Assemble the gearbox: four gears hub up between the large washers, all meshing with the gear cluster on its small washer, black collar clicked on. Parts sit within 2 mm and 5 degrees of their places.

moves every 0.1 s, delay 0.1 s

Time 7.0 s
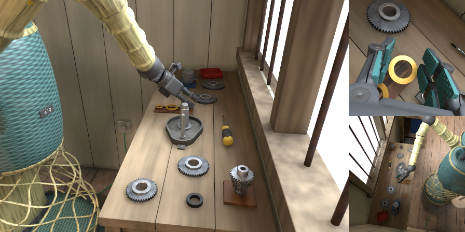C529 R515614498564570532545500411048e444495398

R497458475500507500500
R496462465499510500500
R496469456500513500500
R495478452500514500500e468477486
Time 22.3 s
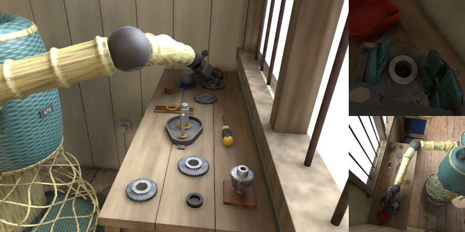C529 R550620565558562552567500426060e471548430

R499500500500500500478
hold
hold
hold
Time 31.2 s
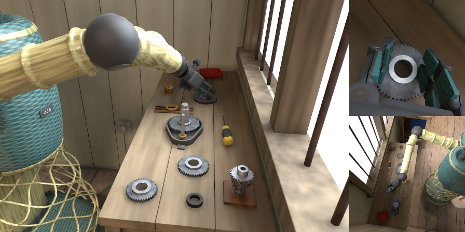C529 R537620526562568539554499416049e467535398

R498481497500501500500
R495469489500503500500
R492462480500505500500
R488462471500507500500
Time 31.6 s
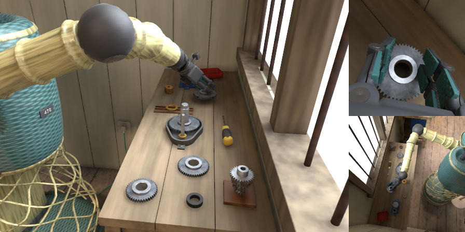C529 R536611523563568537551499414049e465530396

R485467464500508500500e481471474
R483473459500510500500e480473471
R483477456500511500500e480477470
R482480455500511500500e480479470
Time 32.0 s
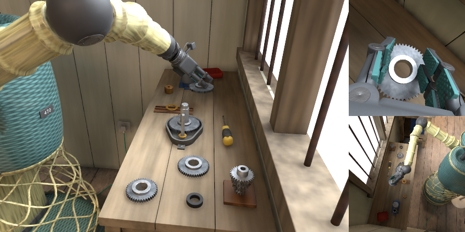C529 R529598507567568528539499408049e457518385

R482482454500511500500e479481470
R482483454500511500500e478481470
R481484453500511500500
R481485453500512500500
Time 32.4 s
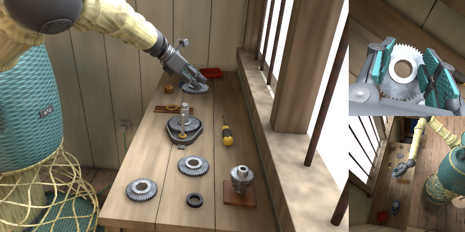C529 R521591487571568517524500403049e448510371

R481489453500512500500
R483496458500511500500
R486503465500509501500
R491510477500506501500
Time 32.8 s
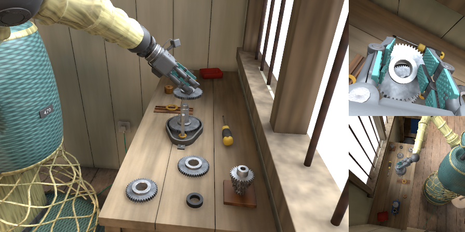C529 R513588468573568506508500400049e439504359

R496512489499503500500
R498508496
R499502499500501500500
hold
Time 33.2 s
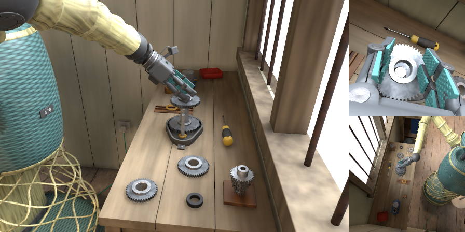C529 R511592463573568502504499400049e437505356

R499499500
R499500501
R499504501
R499508500
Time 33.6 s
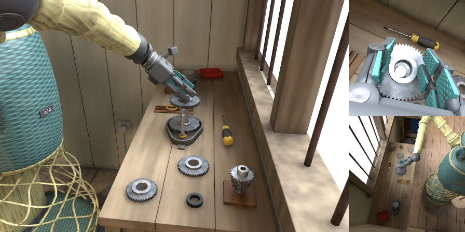C529 R511593463573568502503500400049e438506356

R499510500
R499511501
R499514501
R499518500
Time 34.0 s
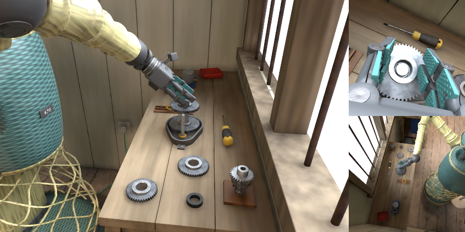C529 R511598463573568502503500400049e440508357

R499524500
R499527500
R499522500
R499513500
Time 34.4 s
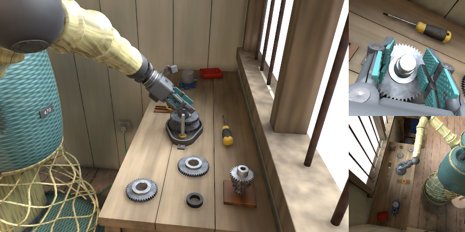C529 R511609463573568502503500400049e445514358

R499505500
R500502500500500500510
hold
hold
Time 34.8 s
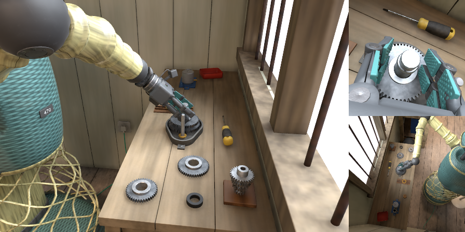C529 R511612463573568502503500400059e446516358

hold
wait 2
R500491500
R500481500
R499469500
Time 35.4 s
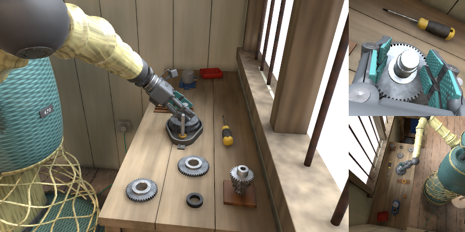C529 R511611463573568502503500400059e446516358

R500461497
R501459490
R502465482
R504478471500501501500
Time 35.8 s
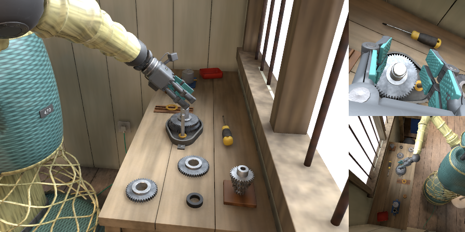C529 R511595461573568502503500400059e438507354

R505491462500502501500
R505505456500502501500
R505515453499502501500
R505522454499502501500
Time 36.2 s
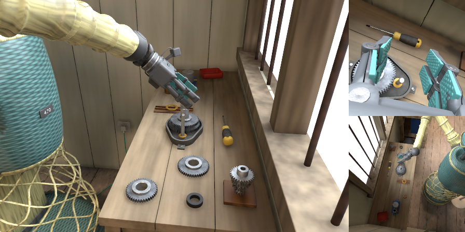C529 R513590445572569501501500400059e428506342

R505524455500503501500
R505525456
R504526457500502501500
R504527461500502501500
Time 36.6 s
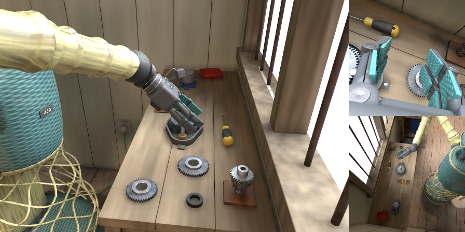C529 R514599428571570498498500400059e421515328

R503527468
R502523479499501500500
R501517489
R501508497
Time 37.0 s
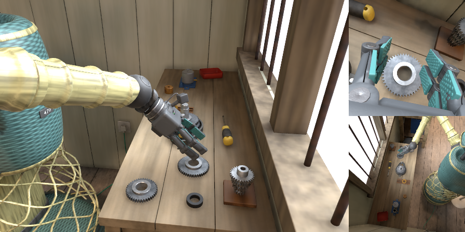C529 R516611412571571497496500400059e417523319

R500502499
hold
R500500501
hold
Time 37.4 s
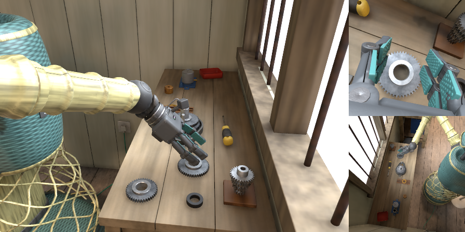C529 R516614410571571496496499400059e418524319

hold
R499499501
hold
hold
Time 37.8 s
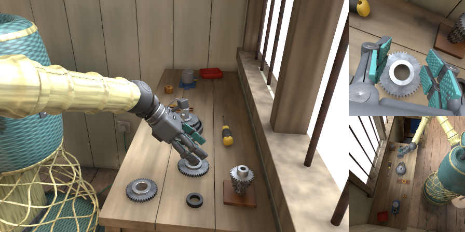C529 R516614410571571496496499400059e418524319

R500500501
hold
hold
R500506499
R499512498
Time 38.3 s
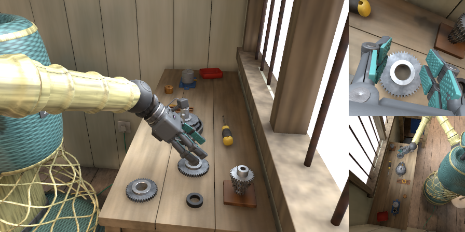C529 R516614411571571496496499400059e418524319

R499514498
R500511500
R500507501
hold
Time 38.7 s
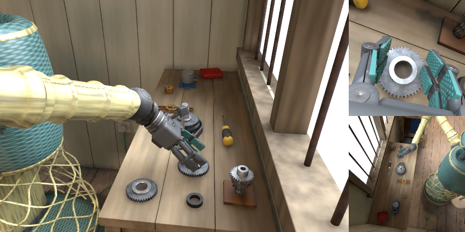C529 R516620410571571496496499400059e420527319

hold
R499500500500500500480
R500500500
hold
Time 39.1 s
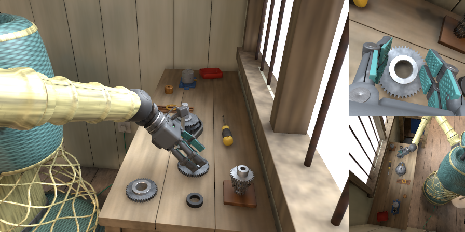C529 R515620410571571496496499400050e420528319

hold
R500498500
R500491500
R500480501
